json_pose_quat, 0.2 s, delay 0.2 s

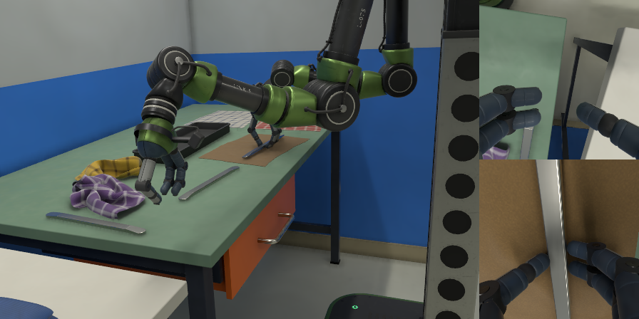R 454 -138 820, 0 0 -100, -99 13 0, 18, tips 0 -18 145, 12 17 146, -12 17 146. L 401 582 900, 0 0 -100, -4 100 0, 31, tips 0 24 129, 12 -24 131, -12 -24 131. Base. Camera -39 1265 1204, 37 -89 -28, -93 -37 -5
{"right": {"position": [0.454, -0.138, 0.820], "rotation": [0.001, 0.658, -0.753, 0.000], "gripper": 0.018, "thumb": [0.000, -0.018, 0.145], "index": [0.012, 0.017, 0.146], "middle": [-0.012, 0.017, 0.146]}, "left": {"position": [0.401, 0.582, 0.900], "rotation": [0.000, -0.018, 1.000, -0.001], "gripper": 0.031, "thumb": [0.000, 0.024, 0.129], "index": [0.012, -0.024, 0.131], "middle": [-0.012, -0.024, 0.131]}, "base": [0.000, 0.000, 0.000]}

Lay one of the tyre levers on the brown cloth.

{"right": {"position": [0.454, -0.138, 0.817], "gripper": 0.003, "thumb": [0.000, 0.002, 0.136], "index": [0.012, -0.001, 0.138], "middle": [-0.012, 0.000, 0.139]}, "left": {"gripper": 0.032, "thumb": [0.000, 0.025, 0.129]}}
